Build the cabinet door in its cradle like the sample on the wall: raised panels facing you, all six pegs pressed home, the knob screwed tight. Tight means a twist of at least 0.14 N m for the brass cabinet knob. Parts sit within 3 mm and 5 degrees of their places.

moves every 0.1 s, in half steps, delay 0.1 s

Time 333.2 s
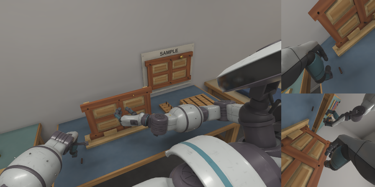C530 R465636440461501592408500461019t521538653i534578655m510579655e613649443 L395673406485598510531514406010t524464633i526420636m508446593e410597264

L497506501502466496500
L500508500502468496500
L502510501499468497500
L502514501499468497500e492502530
L502516501500468496500
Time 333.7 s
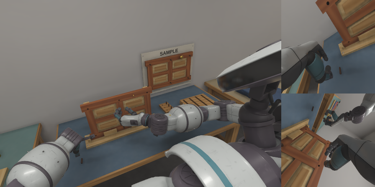C530 R465636440461501592408500461019t521538653i534578655m510579655e613649443 L395675406487599507557513419010t524464633i526420636m508446593e409598268

L497516501502468496500
L500518500500468496500
L500518500499468497500
L500516500499468497500
L500518500500468496500
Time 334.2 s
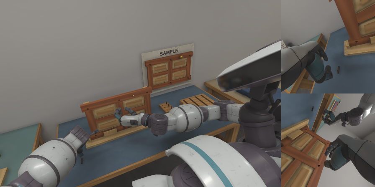C530 R465636440461501592408500461019t521538653i534578655m510579655e613649443 L395679406489599504579511439010t524464633i526420636m508446593e408600276

L500516500500468496500
L502516501502470496500e495504536
L502516501501470498500
L500516500499468497500
L500516500500468496500
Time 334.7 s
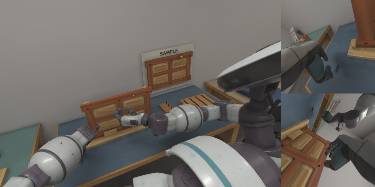C530 R465636440461501592408500461019t521538653i534578655m510579655e613649443 L395684406492600502593508463010t524464633i526420636m508446593e407602284

L500518500500468496500
L500518500500468496500
L500516500500468496500
L500516500500468496500
L502516501500470496500
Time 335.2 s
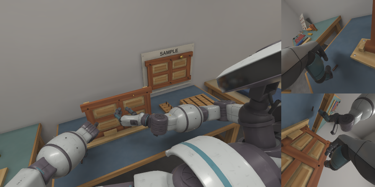C530 R465636440461501592408500461019t521538653i534578655m510579655e613649443 L395688406496600501600504492010t524464633i526420636m508446593e406605293

L500518500499470497500
L500516500499468497500e501508534
L500514500500470496500e501504530
L500512500500476496500e501500525
L501510498499486497500e501504516
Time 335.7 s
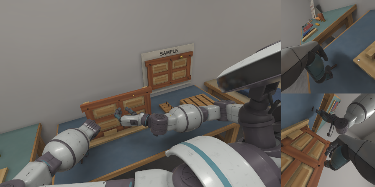C530 R465636440461501592408500461019t521538653i534578655m510579655e613649443 L395692406500600501598500520010t524464633i526420636m508446593e406607301

L500504500500494500500
hold
hold
hold
hold
hold
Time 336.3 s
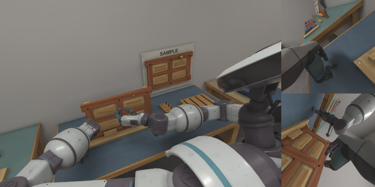C530 R465636440461501592408500461019t521538653i534578655m510579655e612649444 L395693406501600501596499526010t524464633i526420636m508446593e406608303

hold
L504518500500496500500
L509536500498492499500
L506544501
L502536501
L500522500
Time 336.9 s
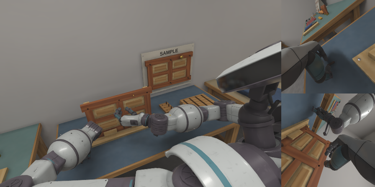C530 R465636440461501592408500461019t521538653i534578655m510579655e613649444 L397700406501600500595499530010t524464633i526420636m508446593e407610305

L500508500
hold
hold
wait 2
L500502500
hold
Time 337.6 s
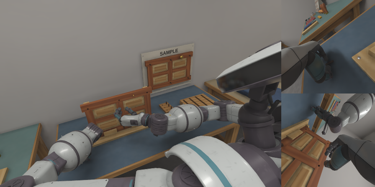C530 R465636440461501592408500461019t521538653i534578655m510579655e613649444 L397702406501600500595499530010t524464633i526420636m508446593e407611306

L500502500
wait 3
Lt500499500i500502499
Lt500496500i501505500
hold
Lt499497500i500505500
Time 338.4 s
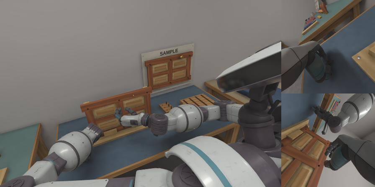C530 R465636440461501592408500461019t521538653i534578655m510579655e613649444 L397702406501600500595499530007t525461633i527423635m508446593e407612306

Lt499498500i500505500
Lt500498500i501505500
Lt500497500i500505500
Lt500496500i500505500
Lt500496500i500505500
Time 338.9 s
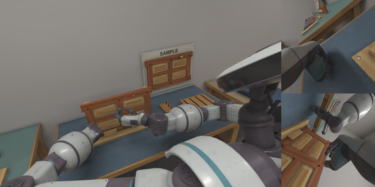C530 R465636440461501592408500461019t521538653i534578655m510579655e613649444 L397702406501600500595499530000t524458633i527431636m508446593e407612306

Lt500501500i500501500
Lt501499499i501502498m500500499
Lt501497498i501503497m500501496
hold
Lt500496499i500503499m500500496
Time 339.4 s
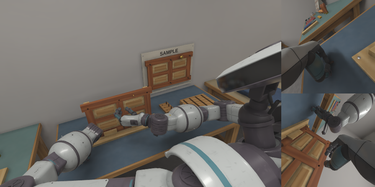C530 R465636440461501592408500461019t521538653i534578655m510579655e613649444 L397702406501600500595499530000t524457633i528432635m509446590e407612306

Lm500500496
Lm500500496
Li501504498m500500496
L500498500
L500496500m500499497
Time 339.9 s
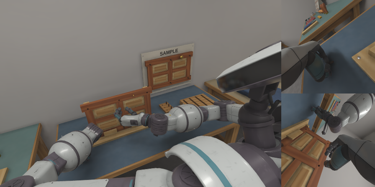C530 R465636440461501592408500461019t521538653i534578655m510579655e613649444 L397702406501600501595499530000t524456633i528432636m509446584e407612306

L500490500
L500486500
L500484500
L501488498
L501492498
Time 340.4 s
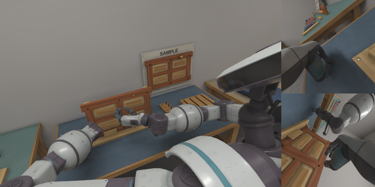C530 R465636440461501592408500461019t521538653i534578655m510579655e613649444 L397699406501600501595499530000t524456633i528432636m509445582e407611305

hold
hold
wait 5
L500476500
L501450503e497478496
L506432510
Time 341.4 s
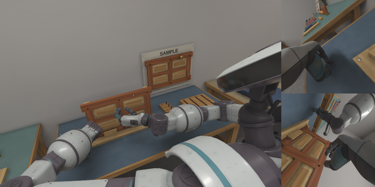C530 R465636440461501592408500461019t521538653i534578655m510579655e613649444 L397697406501600500595499530000t524456633i528432636m509445582e407610305

L513428518500498500500
L522420531
L530406547500496500500
L537396556e504474555
L539390560498496499500e506470564
